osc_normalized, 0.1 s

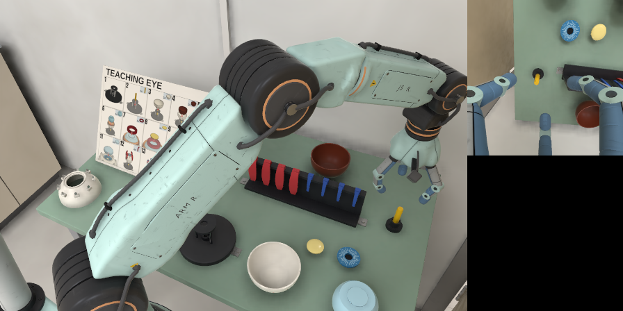R 513 -310 999, -1 0 -100, 30 95 0, 76, tips 0 -52 146, 37 21 147, -37 21 147. Base. Camera -131 -339 1646, 58 42 -70, 54 -84 -6

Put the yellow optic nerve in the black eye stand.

[0.077, -0.024, -0.101, -0.001, 0.000, -0.048, 0.21, 0.000, 0.027, 0.000, -0.019, -0.011, 0.000, 0.019, -0.011, 0.000, 0.000, 0.000, 0.000]
